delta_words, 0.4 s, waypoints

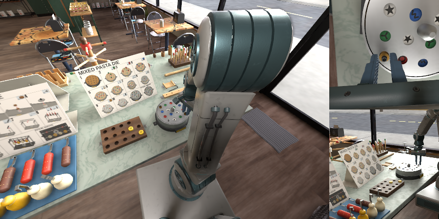R 123 537 424, 0 100 0, -64 0 77, 19. Camera 627, 0 77 64, 100 0 0

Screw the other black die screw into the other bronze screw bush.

R right 0 ccw 26
